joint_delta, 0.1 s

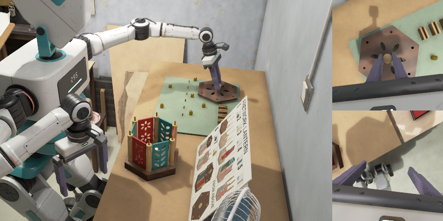R joints 99 74 -74 129 -72 107 -91, 319 -299 147, 0 0 -100, -50 -87 0, 128. L joints 95 61 -99 52 101 -69 -18, 597 557 49, 34 -5 -94, -14 -99 0, 27. Torso joints 266. Base. Camera 735 -1008 948, -20 80 -56, 96 27 4

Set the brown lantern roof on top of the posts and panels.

R500501500500500500500500 L534508508530481466529474 B500500500
